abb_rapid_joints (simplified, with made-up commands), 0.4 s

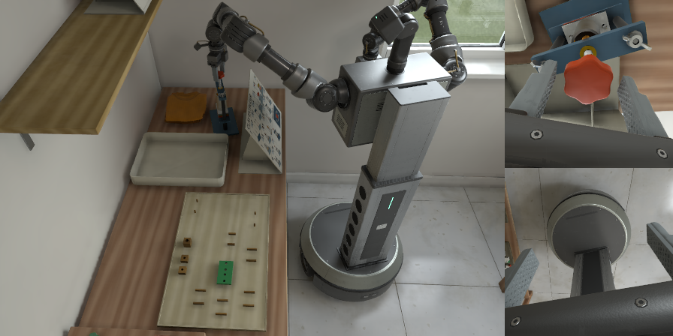R joints 123 11 -110 129 -60 17 -153, 378 -87 995, 0 0 -100, 0 -100 0, 110. L joints -29 132 14 84 -71 38 -17, 469 587 1085, 0 0 -100, 84 -55 0, 63. Torso joints 699. Base. Camera -1020 764 2063, 67 -14 -73, -23 -97 -2
T_ROB_R: MoveAbsJ [123.0,11.2,-109.9,129.5,-59.6,17.1,-152.8], v10, fine, tool0;
T_ROB_R: g_MoveTo 110.0;
T_ROB_L: MoveAbsJ [-29.5,132.0,14.0,83.7,-70.9,37.9,-16.5], v10, fine, tool0;
T_ROB_L: g_MoveTo 62.6;
Set_torso [699.2];
Set_base [0.0,0.0,0.0];

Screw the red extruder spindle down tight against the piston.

T_ROB_R: MoveAbsJ [123.0,11.1,-110.0,129.5,-59.6,17.0,-152.8], v10, fine, tool0;
T_ROB_L: MoveAbsJ [-29.8,131.4,15.2,83.6,-72.2,37.2,36.3], v20, fine, tool0;
